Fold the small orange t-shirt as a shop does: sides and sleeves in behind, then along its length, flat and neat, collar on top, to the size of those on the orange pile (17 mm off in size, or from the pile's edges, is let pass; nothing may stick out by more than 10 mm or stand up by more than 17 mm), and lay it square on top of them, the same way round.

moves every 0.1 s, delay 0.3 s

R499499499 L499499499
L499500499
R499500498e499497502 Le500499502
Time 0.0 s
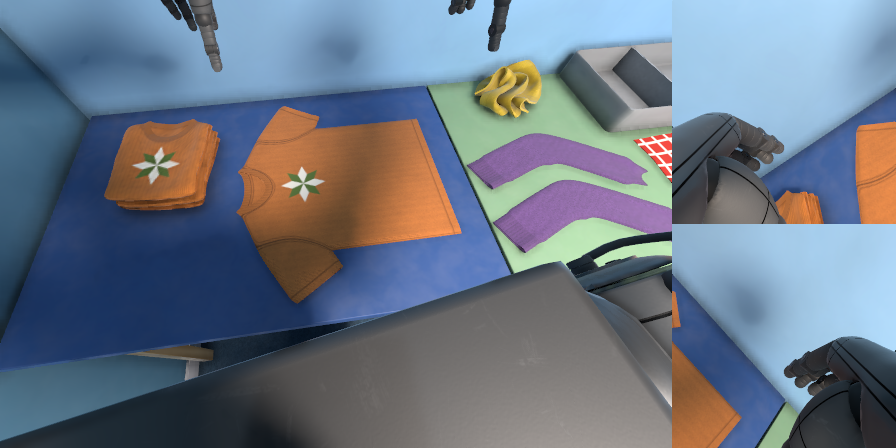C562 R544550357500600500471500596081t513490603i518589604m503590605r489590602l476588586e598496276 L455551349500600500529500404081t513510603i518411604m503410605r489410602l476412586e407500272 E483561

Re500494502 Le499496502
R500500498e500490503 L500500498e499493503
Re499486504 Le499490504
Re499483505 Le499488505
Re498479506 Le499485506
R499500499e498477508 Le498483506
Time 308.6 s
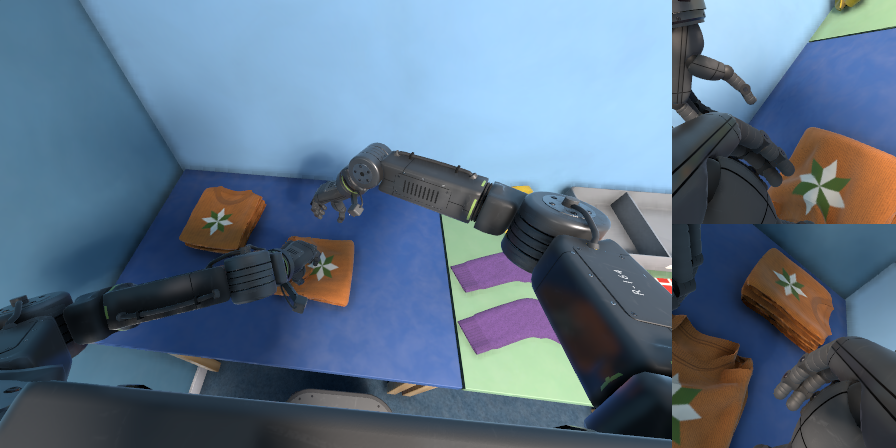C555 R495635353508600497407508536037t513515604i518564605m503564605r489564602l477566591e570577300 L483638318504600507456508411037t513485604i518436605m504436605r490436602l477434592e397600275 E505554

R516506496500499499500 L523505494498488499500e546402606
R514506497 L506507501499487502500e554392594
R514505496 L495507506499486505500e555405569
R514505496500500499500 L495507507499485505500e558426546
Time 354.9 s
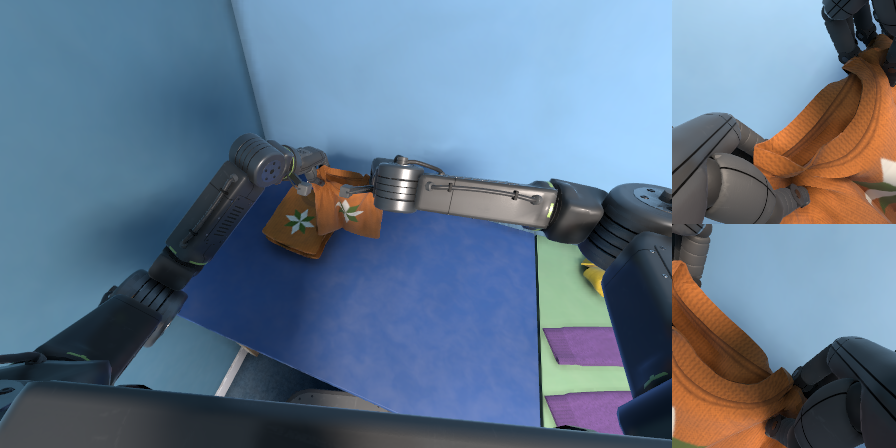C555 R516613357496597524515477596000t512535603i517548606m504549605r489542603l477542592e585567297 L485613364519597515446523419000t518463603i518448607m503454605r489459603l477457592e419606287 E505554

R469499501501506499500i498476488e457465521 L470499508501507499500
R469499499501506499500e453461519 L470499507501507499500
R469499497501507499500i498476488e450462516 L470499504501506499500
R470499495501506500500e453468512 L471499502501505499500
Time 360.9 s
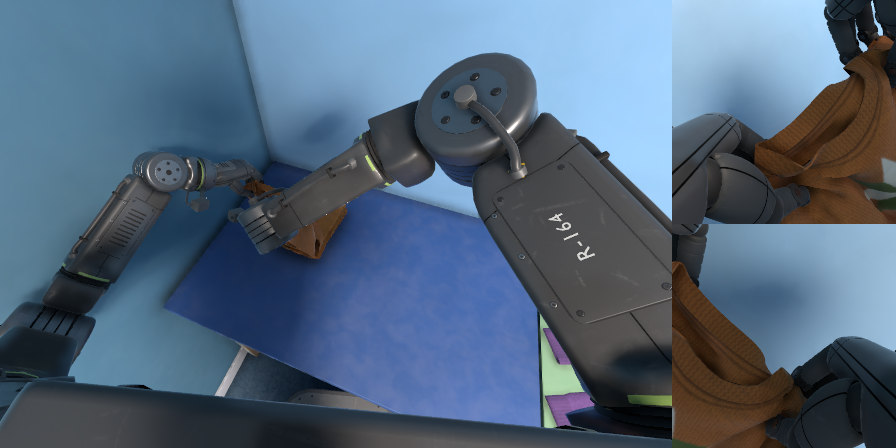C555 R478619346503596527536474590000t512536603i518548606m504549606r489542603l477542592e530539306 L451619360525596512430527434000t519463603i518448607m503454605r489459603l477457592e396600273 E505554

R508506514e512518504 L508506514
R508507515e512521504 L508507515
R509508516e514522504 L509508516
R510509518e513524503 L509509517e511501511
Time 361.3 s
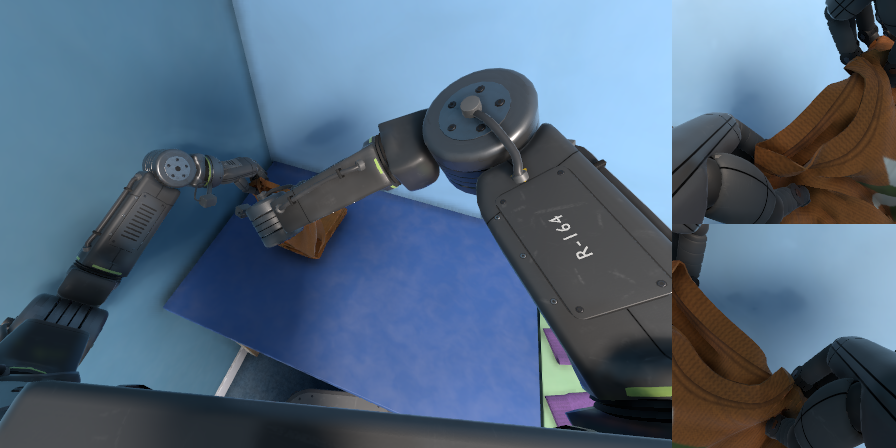C555 R480621350503596527536474590000t512536603i518548606m504549606r489542603l477542592e534543307 L453621364525596512430527434000t519463603i518448607m503454605r489459603l477457592e399600277 E505554

R510510518e513525502 L510509518e516502516
R510510519e513526501 L509509518
R510511518e512527500 L510510518
R511511518e512527499 L510511518
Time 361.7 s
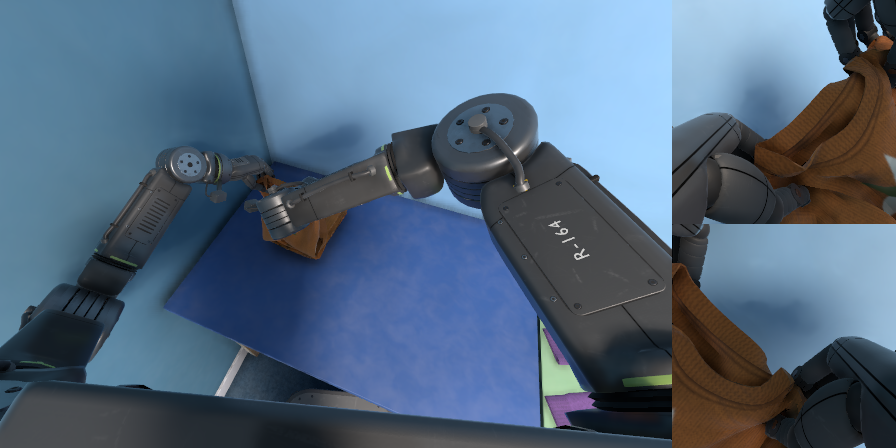C555 R483624356503596527536474590000t512536603i518548606m504549606r489542603l477542592e538550308 L455624369525596512430527434000t519463603i518448607m503454605r489459603l477457592e403601281 E505554

R510512518e510528498 L510512518
R510513517e508527497 L510512517
R508510512e504520498 L507509512500499501500
Re504512498 L505505507
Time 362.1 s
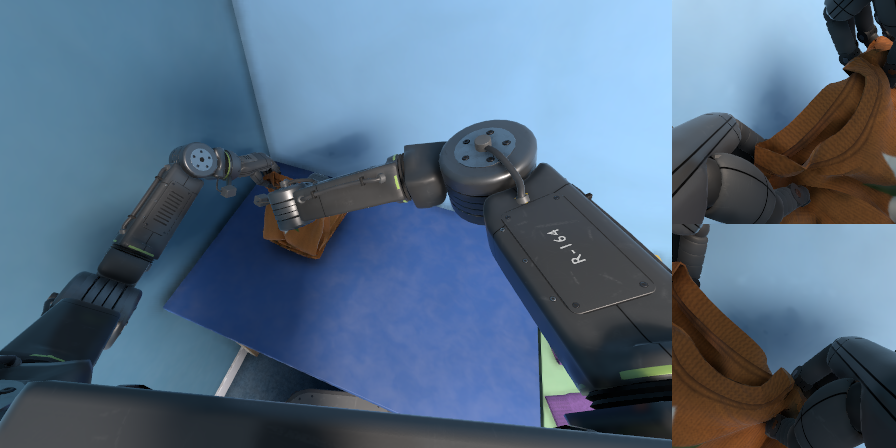C555 R486627362503596527536474590000t512536603i518548606m504549606r489542603l477542592e541558308 L458628375525596512429527434000t519463603i518448607m503454605r489459603l477457592e408601285 E505554

R503502502
hold
hold
hold
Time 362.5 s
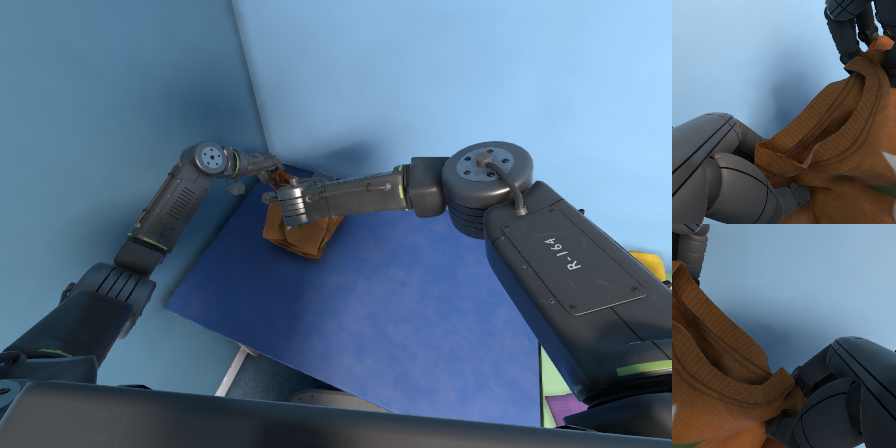C555 R487630365503596527536474590000t512536603i518548606m504549606r489542603l477542592e543563307 L459630378524596512430526434000t519463603i518448607m503454605r489459603l477457592e411601288 E505554

R501499499
hold
hold
L501498499
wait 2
R503501501 L501501502
R504504504e500507499 L502504505
R506507507e501512498 L504507509
R508510510e502516497 L505510511
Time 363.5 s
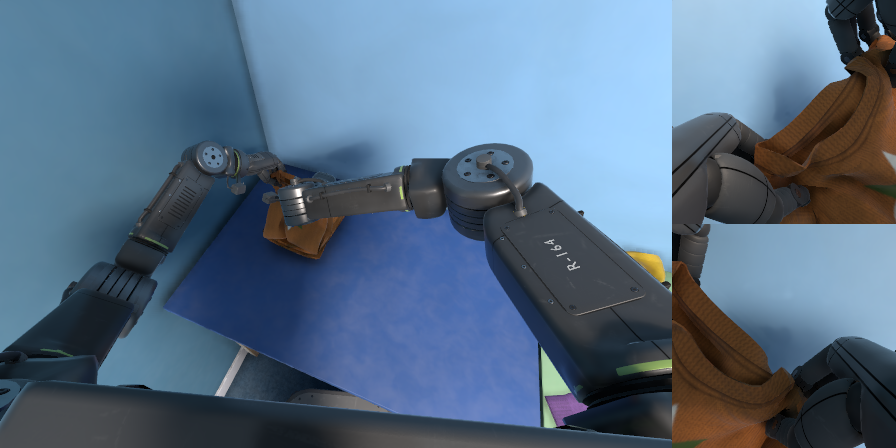C555 R487630365503596527536474590000t512536603i518548606m504549606r489542603l477542592e543563307 L459630379524596512430526434000t519463603i518448607m503454605r489459603l477457592e412601288 E505554

R508512511e503520495 L505511512
R509514512e503523494 L506513512
R509516511499500501500e502525493 L506515513500500501500
R508517511e500526492 L506517512
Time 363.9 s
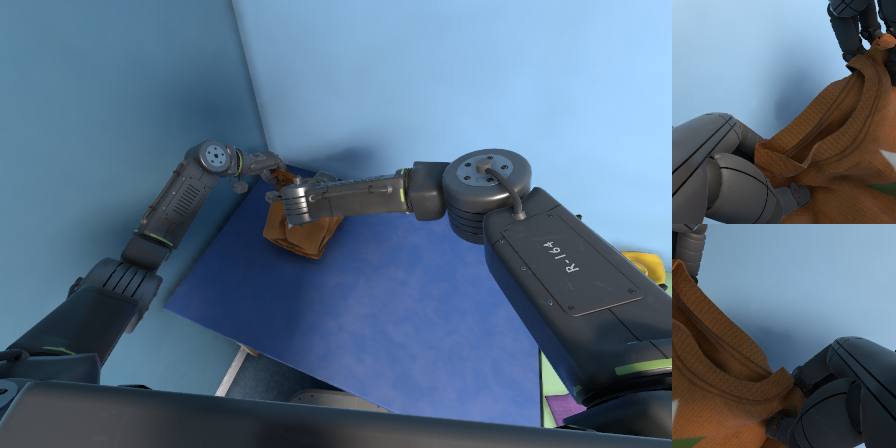C555 R489632368503596527536474590000t512536603i518548606m504549606r489542603l477542592e544567307 L460633382524596512430526434000t519463603i518448607m503454605r489459603l477457592e415600291 E505554

R508518511e498526491 L506518512
R508519511e496525490 L506518512500500501500
R508519510e495524490 L505519511
R507519509500500500500e492523490 L506518510
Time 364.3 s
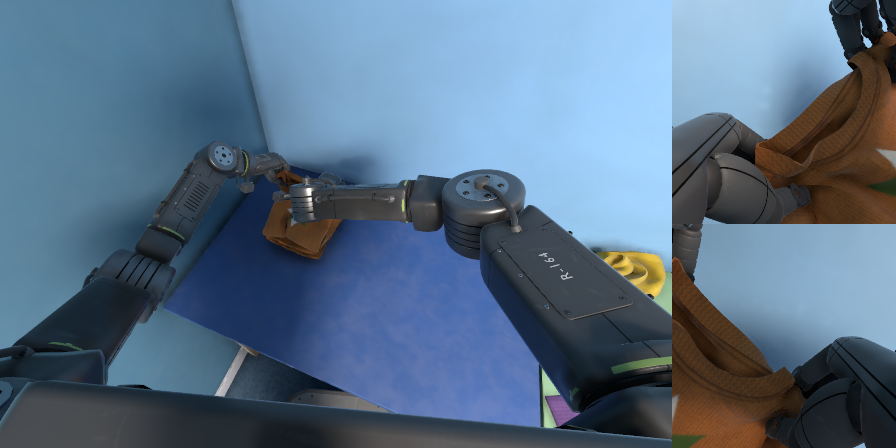C555 R491637371502597526536475590000t512536603i518548606m504549606r489542603l477542592e544574304 L462638386524596512430526434000t519463603i518448607m503454605r489459603l477457592e420599295 E505554

R506518508e491520490 L505518508
R505517507e490517491 L505516507
R504515506e489514492 L504514505
R504513504e490512493 L503512504
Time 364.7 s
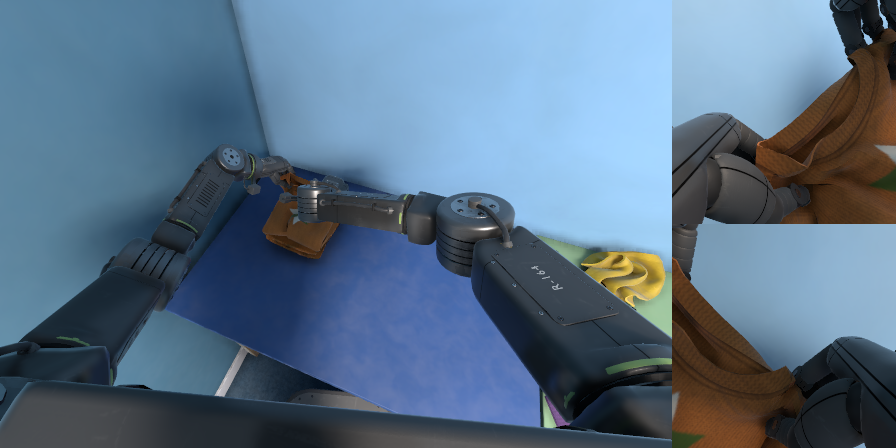C555 R493643375502597526536475590000t512536603i518548606m504549606r489542603l477542592e543581301 L463644390524596511429525434000t519463603i518448607m503454605r489459603l477457592e426597298 E505554

R503509502
L502504500
hold
R501499499
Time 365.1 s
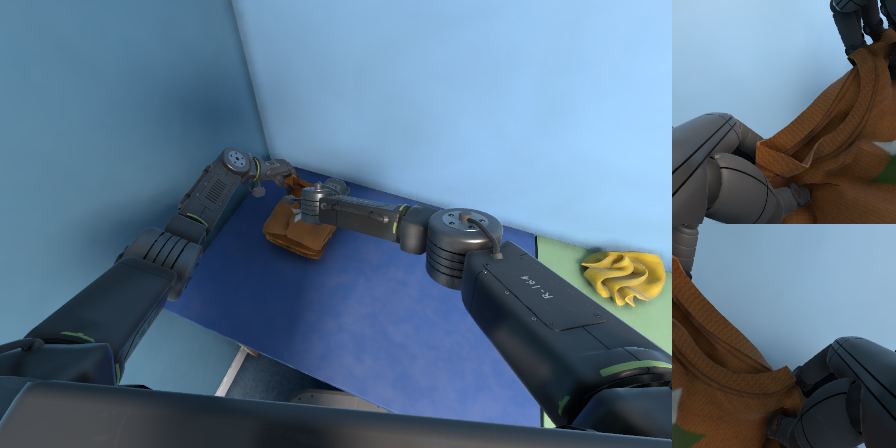C555 R494648377502597525536475590000t512536603i518548606m504549606r489542603l477542592e540585299 L464649392524597512429525434000t519463603i518448607m503454605r489459603l477457592e430595301 E505554

hold
hold
hold
hold
L501498497
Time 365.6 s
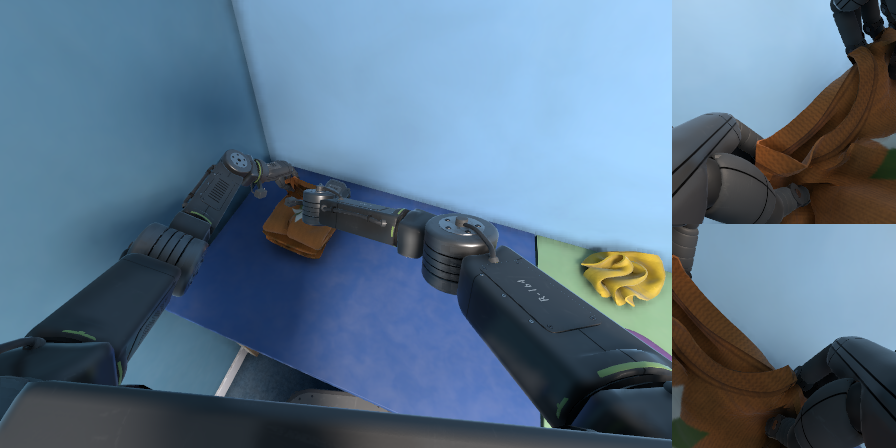C555 R494649378502597526536475590000t512536603i518548606m504549606r489542603l477542592e540586299 L464650392523597512429525434000t519463603i518448607m503454605r489459603l477457592e431594302 E505554

hold
hold
hold
hold
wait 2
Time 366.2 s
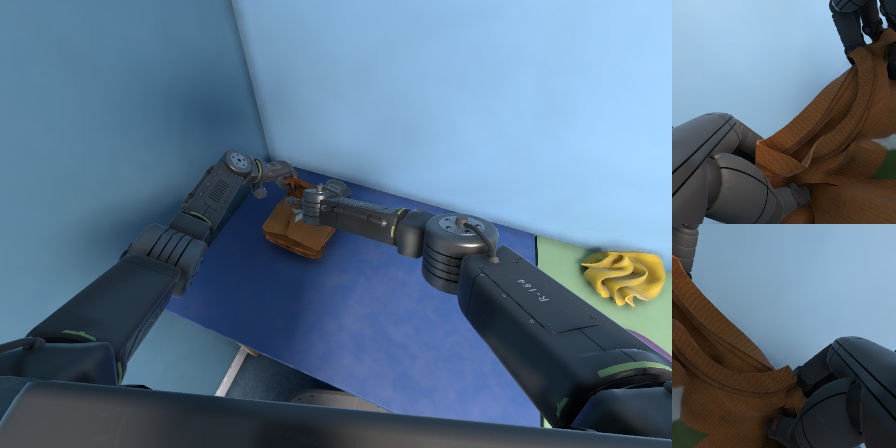C555 R494649378502597526536475590000t512536603i518548606m504549606r489542603l477542592e540586299 L464650392523597512429525434000t519463603i518448607m503454605r489459603l477457592e431595301 E505554

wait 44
R500495497 L500494497
R500491496 L499490495
R499487494 L498486494
R499484493 L497483492
R497482492 L497482491
R497481491501500500500 L497481490
R496480490 L496480490
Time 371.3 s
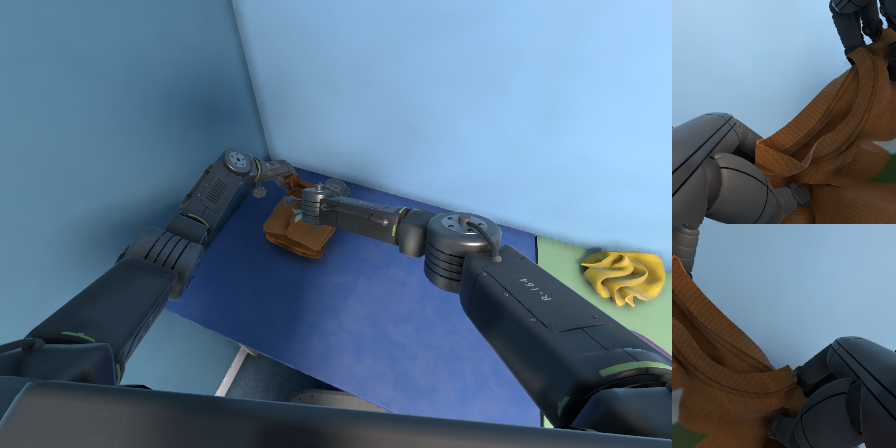C555 R493647377502597526536475590000t512536603i518548606m504549606r489542603l477542592e542585300 L464647391523597512429525434000t519463603i518448607m503454605r489459603l477457592e428596299 E505554

R496480489 L496479489
R496479488 L495478488500500499500
R495479487 L495478486
R495478485e505491505 L494478485
